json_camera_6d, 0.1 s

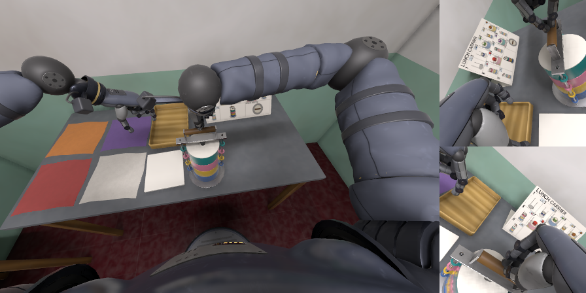R -65 -68 466, 0 58 82, -16 -81 57, 0, tips 15 41 124, 23 50 125, 6 50 124, -10 40 65, -21 39 59. L -262 -79 496, 1 58 81, -75 54 -38, 44, tips 15 -6 125, 15 -87 125, 6 -44 74, -10 -40 66, -21 -39 60. Base. Head -9 54. Camera 658, 0 -58 -81
{"right": {"position": [-0.065, -0.068, 0.466], "rotation": [-0.988, 0.126, -0.091, -0.155, -0.808, 0.568], "gripper": 0.000, "thumb": [0.015, 0.041, 0.124], "index": [0.023, 0.050, 0.125], "middle": [0.006, 0.050, 0.124], "ring": [-0.010, 0.040, 0.065], "little": [-0.021, 0.039, 0.059]}, "left": {"position": [-0.262, -0.079, 0.496], "rotation": [0.664, 0.606, -0.439, -0.748, 0.542, -0.384], "gripper": 0.044, "thumb": [0.015, -0.006, 0.125], "index": [0.015, -0.087, 0.125], "middle": [0.006, -0.044, 0.074], "ring": [-0.010, -0.040, 0.066], "little": [-0.021, -0.039, 0.060]}, "base": [0.000, 0.000, 0.000], "head": [-0.150, 0.950]}

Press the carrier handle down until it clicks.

{"right": {"position": [-0.065, -0.061, 0.472], "rotation": [-0.988, 0.128, -0.090, -0.156, -0.803, 0.575], "gripper": 0.000, "thumb": [0.018, 0.068, 0.111], "index": [0.019, 0.037, 0.119], "middle": [0.005, 0.038, 0.118], "ring": [-0.010, 0.040, 0.063], "little": [-0.020, 0.039, 0.056]}, "left": {"position": [-0.262, -0.079, 0.496], "rotation": [0.664, 0.605, -0.439, -0.748, 0.541, -0.384], "gripper": 0.044, "thumb": [0.015, -0.006, 0.125], "index": [0.015, -0.087, 0.125], "middle": [0.006, -0.044, 0.074], "ring": [-0.010, -0.040, 0.065], "little": [-0.021, -0.039, 0.060]}, "base": [0.000, 0.000, 0.000], "head": [-0.150, 0.947]}
